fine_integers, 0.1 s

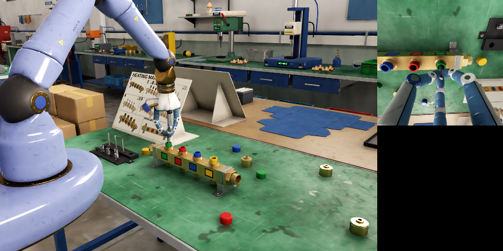R 543 72 133, 5 4 -100, 51 86 6, 2, tips 0 -7 146, 10 6 146, -8 4 146. Base. Camera -203 -758 506, 68 67 -30, 69 -72 -3
54320,7203,13280,8176,29949,768,229,0,-718,14589,1000,562,14571,-758,442,14595,0,0,0

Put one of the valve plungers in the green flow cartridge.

54331,7213,12754,8181,29941,777,0,100,180,14093,-320,-177,13839,530,-168,13822,-8,10,1
